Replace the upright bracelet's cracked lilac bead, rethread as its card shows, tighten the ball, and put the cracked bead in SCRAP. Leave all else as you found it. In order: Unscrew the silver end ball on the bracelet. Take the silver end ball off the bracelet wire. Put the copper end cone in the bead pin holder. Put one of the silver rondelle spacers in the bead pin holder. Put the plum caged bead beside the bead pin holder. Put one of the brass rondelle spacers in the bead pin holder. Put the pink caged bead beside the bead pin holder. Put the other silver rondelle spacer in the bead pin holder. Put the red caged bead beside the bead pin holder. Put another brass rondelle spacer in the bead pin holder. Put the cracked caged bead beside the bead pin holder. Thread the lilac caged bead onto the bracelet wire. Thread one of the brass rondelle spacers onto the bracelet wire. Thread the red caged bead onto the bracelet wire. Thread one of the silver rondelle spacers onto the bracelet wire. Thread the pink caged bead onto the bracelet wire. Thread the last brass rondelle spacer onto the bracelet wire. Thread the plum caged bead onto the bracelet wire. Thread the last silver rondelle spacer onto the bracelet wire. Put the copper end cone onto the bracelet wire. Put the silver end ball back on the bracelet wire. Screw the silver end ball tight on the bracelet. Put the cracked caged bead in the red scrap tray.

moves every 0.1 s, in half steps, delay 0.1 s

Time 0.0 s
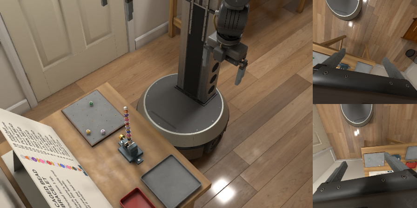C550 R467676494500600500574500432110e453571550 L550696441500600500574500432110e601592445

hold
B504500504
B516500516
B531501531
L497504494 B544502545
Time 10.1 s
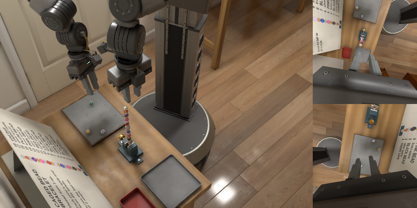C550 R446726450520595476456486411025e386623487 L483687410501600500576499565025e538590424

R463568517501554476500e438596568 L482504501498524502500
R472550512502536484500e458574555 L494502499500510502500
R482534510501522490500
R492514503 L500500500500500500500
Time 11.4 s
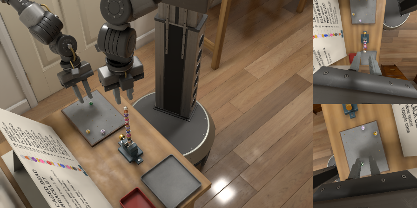C550 R436742454525591467421500439025e372644501 L477690411500600500590500543025e532592426

L501538496500526500500
L500534498500526500500
L500526500500520500500
L500516502500514500500
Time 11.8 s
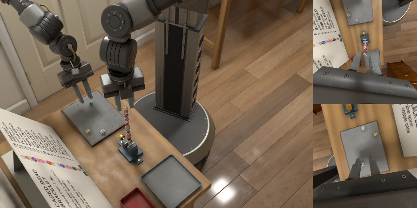C550 R436742454525591468421500439025e372644501 L477697410500600500596500529025e531597423

L502510502500508500500
L502504500
hold
hold
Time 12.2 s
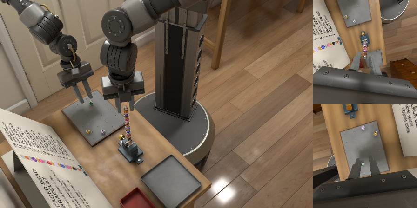C550 R436742454525591467421500439025e372644501 L477700410500600500598500521025e530599423

hold
L500500500500500500475
hold
L500500500
hold
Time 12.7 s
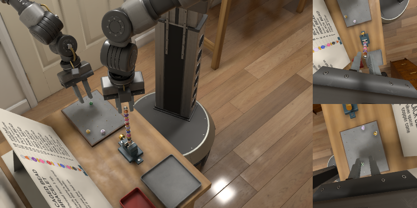C550 R436742454525591467421500439025e372644501 L477701410500600500598500521015e530599423

hold
hold
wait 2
L500498500500464502500
L500498500498426500500
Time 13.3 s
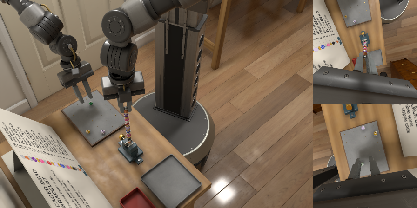C550 R436742454525591468421500439025e372644501 L477701410500600500598500521010e530599423

L500498500500400500500
L498498500500388500500
L498498500500384502500
L498498500498384500500
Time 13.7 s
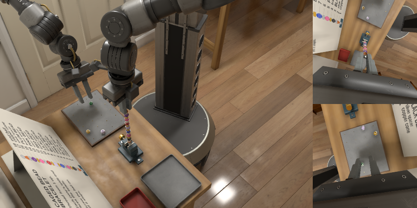C550 R436742454525591468421500439025e372644501 L477701410501600500558499582010e532603420

L498498500500384500500
L498498498500384500500
L498498498498384502500
L498498498498384500500e505518493
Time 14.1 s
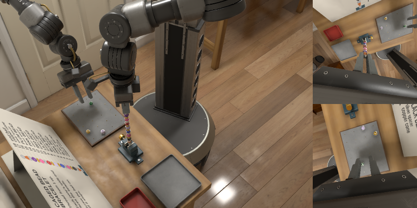C550 R436742454525591467421500439025e372644501 L477701410501600501479500598010e534609418

L498498498500384500500e502502498
L498498498500384500500
L499500496498382500500e498496502
L499498496498384500500
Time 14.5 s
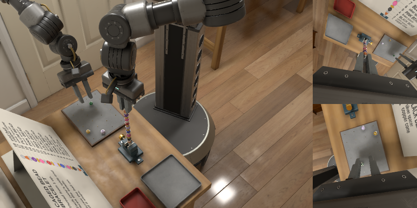C550 R436742454525591467421500439025e372644501 L477701411501600501414500550010e534611417

L499500496498384500500e495494503
L501500496500384500500
L501500496500384500500e500494502
L501500496500384498500
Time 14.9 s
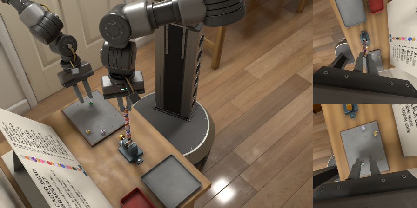C550 R436742454525591467421500439025e372644501 L477701411500600501405500470010e534611416

L501500496500384498500e495494503
L501500496500382500500
L503500496498384500500e500494502
L503500496500384498500
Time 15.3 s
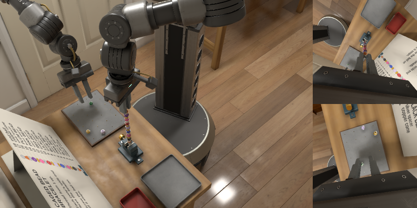C550 R436742454525591467421500439025e372644501 L477700410500600501458500409010e535611416

L502500498500384498500e500494502
L502500498500384500500e500498500
L502500498500392500500e500492502
L502500498500406500500
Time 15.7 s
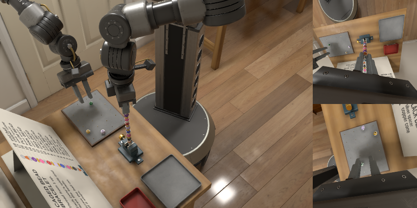C550 R436742454525591467421500439025e372644501 L477700410500600500538500407010e534611417

L502500498500444500500e500500500
hold
hold
L502500500500500500500
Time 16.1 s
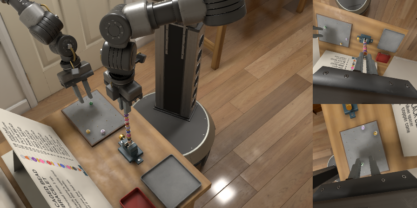C550 R436742454525591467421500439025e372644501 L477700410500600500567500425010e535611417

hold
hold
L502500500500500500515
hold
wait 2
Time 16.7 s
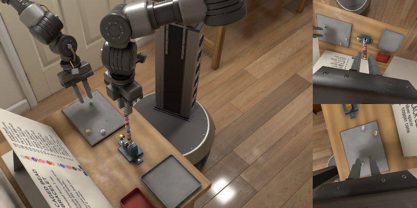C550 R436742454525591467421500439025e372644501 L477701410500600500567500426026e535611416

L500498500500520500500
L498498500500556500500
L500500500500588500500
L500500500500606500500e490472513
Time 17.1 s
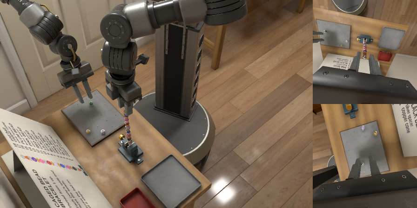C550 R436742454525591468421500439025e372644501 L477700410500600500553501415025e535610417

L500500502500612500500
L500498500498616500500
L500500502498618500500
L500500500500616500500
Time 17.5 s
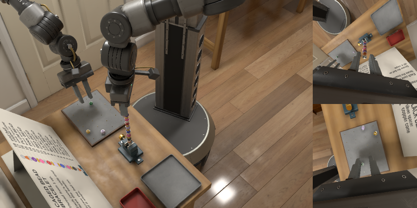C550 R436742454525591467421500439025e372644501 L477700410500600500477500403025e533605419

L502500500500614500500
L502498500500616500500
L500500500500618500500e497490506
L500500500500616502500e502498500
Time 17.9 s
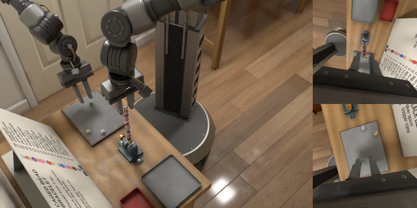C550 R436742454525591468421500439025e372644501 L477700410500600500413500451025e531601422

L500500500500614502500e505504497
L500498498498618500500e502500500
L500500500498616500500e502502498
L500500500500616500500
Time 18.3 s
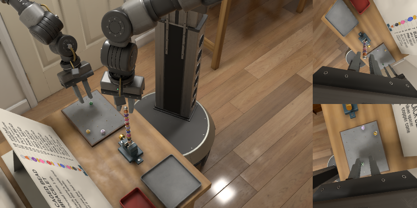C550 R436742454525591468421500439025e372644501 L477700410500600500405500531025e531601422

L500500502500616500500e500498500
L500498500500618500500e502498500
L500500500500616500500e502502498
L500500498500616500500e502502498
